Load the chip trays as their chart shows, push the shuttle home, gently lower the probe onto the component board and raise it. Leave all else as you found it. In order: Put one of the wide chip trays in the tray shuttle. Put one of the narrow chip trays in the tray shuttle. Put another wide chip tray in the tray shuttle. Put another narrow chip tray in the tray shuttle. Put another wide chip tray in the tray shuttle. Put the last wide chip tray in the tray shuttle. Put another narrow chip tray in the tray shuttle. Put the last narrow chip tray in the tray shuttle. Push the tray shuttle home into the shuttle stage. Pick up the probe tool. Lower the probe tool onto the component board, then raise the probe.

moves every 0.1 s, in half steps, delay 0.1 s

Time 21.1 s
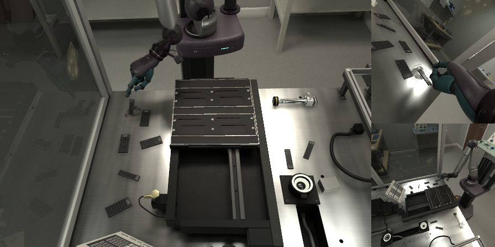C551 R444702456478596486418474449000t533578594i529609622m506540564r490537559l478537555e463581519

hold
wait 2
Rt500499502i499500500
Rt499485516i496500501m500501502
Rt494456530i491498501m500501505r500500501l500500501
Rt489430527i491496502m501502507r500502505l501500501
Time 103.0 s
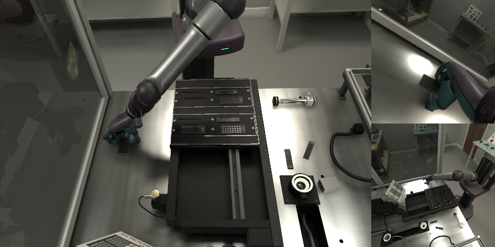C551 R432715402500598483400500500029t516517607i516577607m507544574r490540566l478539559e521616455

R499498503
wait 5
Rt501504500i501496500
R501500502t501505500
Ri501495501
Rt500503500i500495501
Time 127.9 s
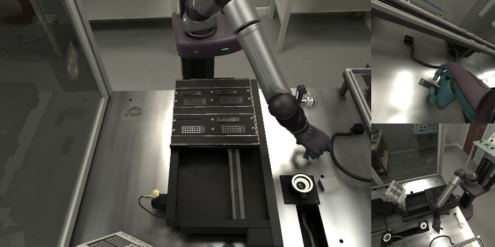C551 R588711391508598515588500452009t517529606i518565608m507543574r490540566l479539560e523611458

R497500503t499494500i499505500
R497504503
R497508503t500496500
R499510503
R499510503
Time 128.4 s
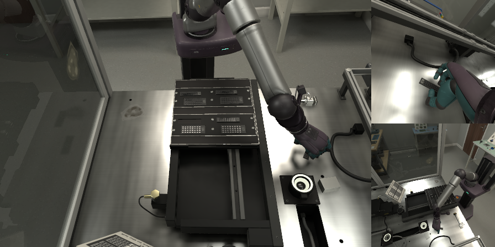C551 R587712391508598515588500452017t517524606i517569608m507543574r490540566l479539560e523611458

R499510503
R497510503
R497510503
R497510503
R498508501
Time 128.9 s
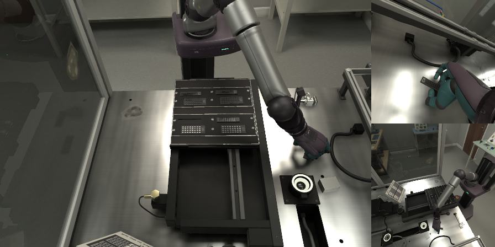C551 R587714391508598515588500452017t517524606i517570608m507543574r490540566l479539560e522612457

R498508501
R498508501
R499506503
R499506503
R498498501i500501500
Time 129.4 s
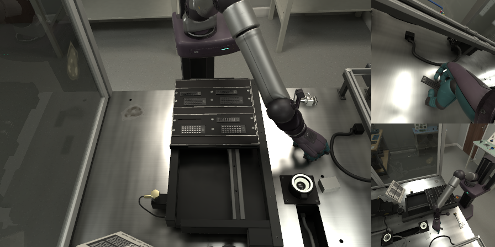C551 R587716391508599515588500452017t517524606i517569608m507543574r490540566l479539560e522613457

hold
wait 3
Rt499500501
R497498503t500505500i501495500
hold
Ri500495500
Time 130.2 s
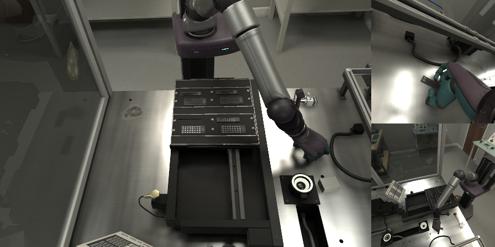C551 R587716391508599515588500452014t517526606i518568608m507543574r490540566l479539560e522613457

Ri500495500
Rt500501500i500495500
Rt500502500i500495500
Rt500503500i500495500
Rt500504500i500495500
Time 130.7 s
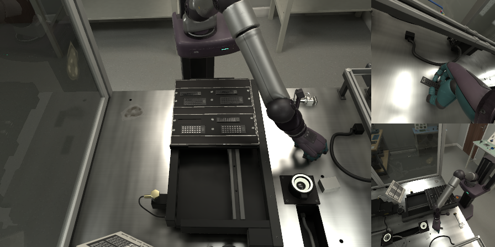C551 R587716391508598515588500452007t517530606i518561608m507543574r490540566l479539560e522613457

Rt500501499i500498499r500500499
Rt501503498i501497497m500500498r500500498l500500498
Rm500500497r500500497
Rt500505498i501494497m500500497r500500497l501500497
Rt500505498i501492497m500500497r500500497
R499496503m500500497r500500497l501501497
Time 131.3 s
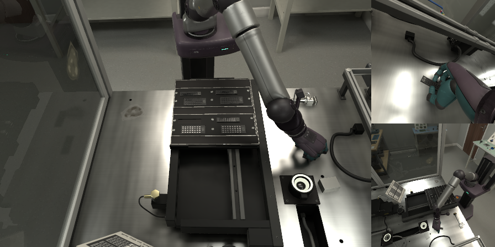C551 R587716391508598515588500452005t518532606i518561608m507543571r490540563l479539557e522613457

R499490503t500506497i502491496m500500497r500500497
R499476503500502500500
R496456501500504500500t500507496i502491495m500500497r500501497l500500498
R488426502500510500500
R474404504500516500500
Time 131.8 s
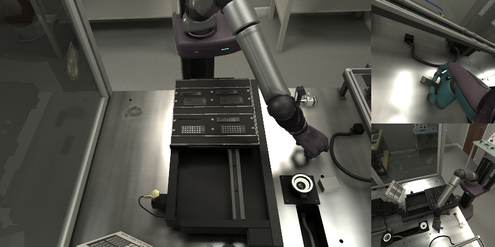C551 R587712392509598515587500451005t518532607i519560609m507543566r490541559l479540553e522612458

R448388509500526500500m500501498r499501498l500501499
R420388514502532499500
R391402519502540499500
R368422523501544497500m500501499r500501499l500501499
R355446527501548497500
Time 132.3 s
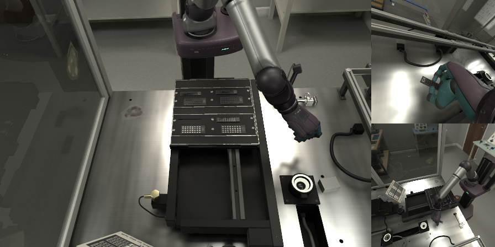C551 R575692393512598513576500435005t518532607i519560609m507544564r490542557l478541552e517597469

R349466527501550497500e453440575
R345482528504552499500
R343492529504554499500
R343496529504554499500
R341498529501554497500
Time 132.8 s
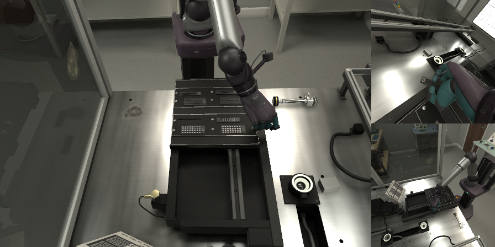C551 R546686398518598510549500413006t518532607i519560609m507545563r490542556l478542551e507585484

R341498529501552497500
R343500529501550497500
R347500528502548499500
R351502528500542500500
R363504526500536500500
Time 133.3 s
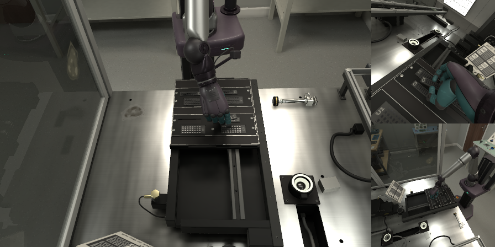C551 R515686403522598504517500401006t518532607i519560609m507545563r490542556l478542551e500579494

R377506524500530500500
R397510519500522500500
R415512518500516500500
R439516512500510500500
R461520509500506500500
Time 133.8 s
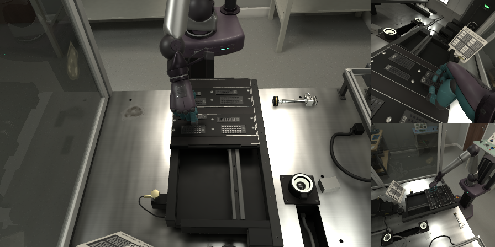C551 R494688407522597500499500400006t518532607i519560609m507545563r490542556l478542551e495578497

R478516505
hold
hold
hold
hold
hold
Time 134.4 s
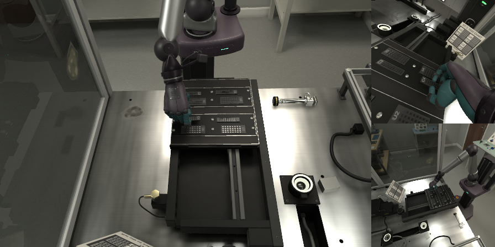C551 R490691407522597499497500400006t518532607i519560609m507545563r490542556l478542551e492579496

hold
R501500502
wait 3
R503504503501504504500
R505508503503506508500
R505510503
R503510501502504506500
hold
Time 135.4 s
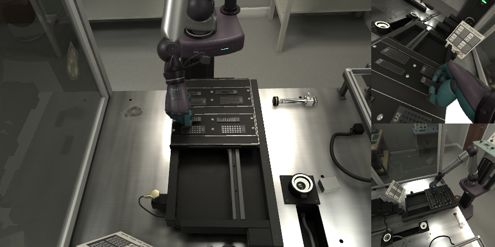C551 R490692407520598500495501400006t518532607i519560609m507545563r490542556l478542551e493579495

R501504502501500502500
hold
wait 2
R499500503
R499498503498498501500
hold
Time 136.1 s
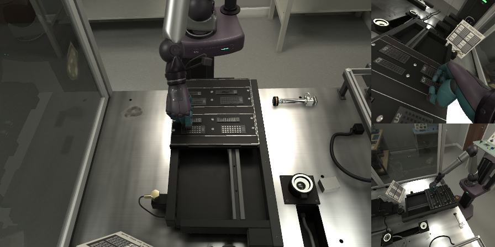C551 R491693407518598500495501400006t518532607i519560609m507545563r490542556l478542551e494579495

R499500503
hold
R499502503
hold
hold
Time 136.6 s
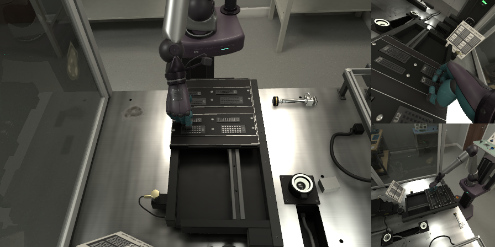C551 R490693407518598500496500400006t518532607i519560609m507545563r490542556l478542551e493579495

hold
R499498503500502500500
R497496503503502501500
hold
R498498501
hold
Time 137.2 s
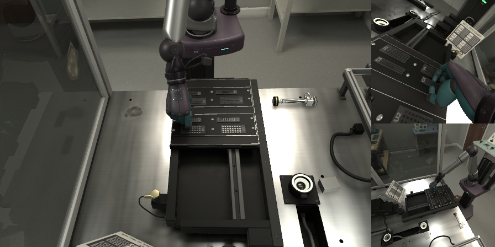C551 R490693407518598500495501400006t518532607i519560609m507545563r490542556l478542551e494579495

hold
R499500503
Rt501506497r500501499
hold
R499500503
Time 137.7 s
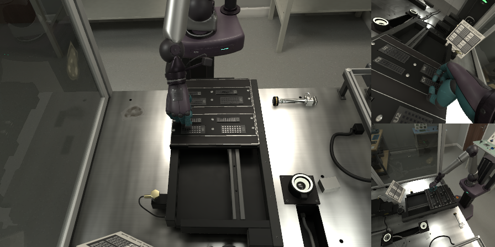C551 R490693407517598500495501400006t518532607i519560608m507545563r490543556l478542551e494579495

hold
hold
R499498503
R498496501498498501500
R498498501498496501500
hold
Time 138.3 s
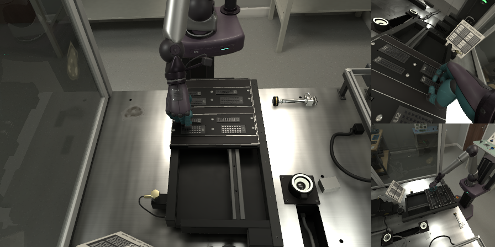C551 R490693407517598500495501400006t519532607i519560608m507545563r490543556l478542551e494579495

R501500502
R501502502
hold
hold
hold
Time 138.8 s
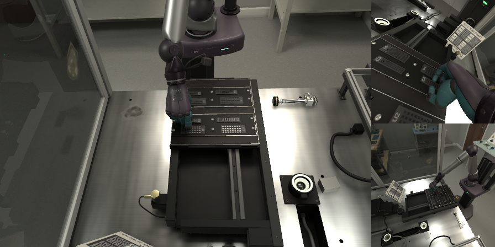C551 R490693407517599500496500400006t519532607i519560608m507545563r490543556l478542551e493579495

R499498503
R499496503
R499496503500496500500
R499496503498494501500e501500497
R498498501498494501500
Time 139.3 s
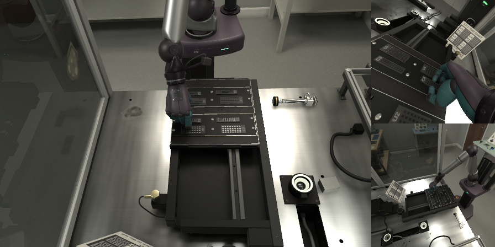C551 R490693407517599500497501400006t519532607i519560608m507545563r490543556l478542551e493579495

hold
hold
R501498502
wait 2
R499498503500498500500
R499500503500496500500t499507497i501491495
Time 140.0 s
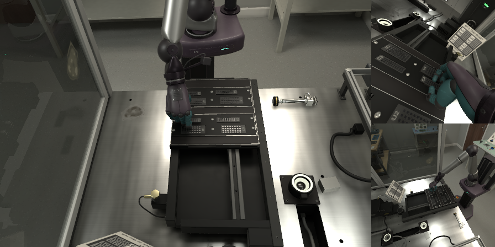C551 R490692407517599500499500400006t519532607i519560608m507545563r490543556l478542551e493579495

hold
hold
hold
hold
hold
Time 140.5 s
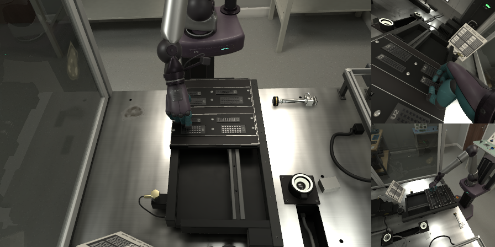C551 R490693407517599500501500400006t518531607i518560608m507545563r490543556l478542551e493579494

Rt500504498i501495498
Rt500501500i500499500
Rt500498500i500502500
Rt500496501i499504499
Rt500497500i500504500
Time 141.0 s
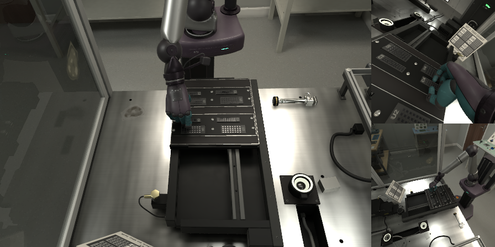C551 R490693407517599500501500400008t518530607i518561608m507545563r490543556l478542551e493579494

Rt500499499i500503500m500499504r500499502l500500502
Rt500501499i500501500m500498507r500498506l500499504
Rm500498507r500498506l500499503
R501494502m500500505r500499504
R499482503m500500503r500499504l501498503
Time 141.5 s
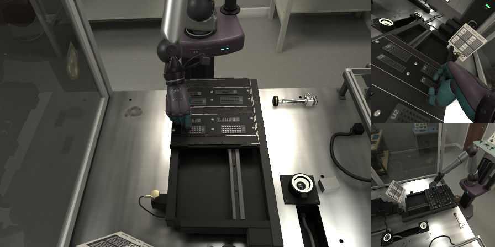C551 R490693407517599500501500400010t518529607i518564608m507543570r490541561l478541554e493579494

R499474503m500500503l501499504
R499474503l500500503
R500468500r500500502l500500502
R500450500
R500436500
